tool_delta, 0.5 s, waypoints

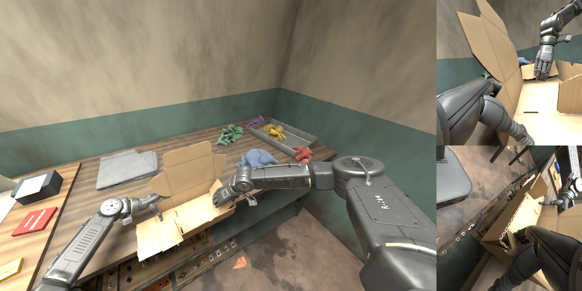R 40 583 382, 18 89 42, -92 30 -25, 81, tips 13 -12 103, 17 93 103, 4 87 105, -10 93 101, -24 88 86. L -217 587 352, 63 78 -1, -47 37 -80, 81, tips 19 10 103, 17 -80 106, 3 -90 105, -10 -90 102, -24 -88 86. Base. Head -13 36. Camera 1413, 0 59 81, 100 0 0

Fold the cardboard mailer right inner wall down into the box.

R502497510503500500487t500507501i503483505m500502500r500485504l500500500 L497503507501500502500t483504497i501501500m500500499r500500500l500500500
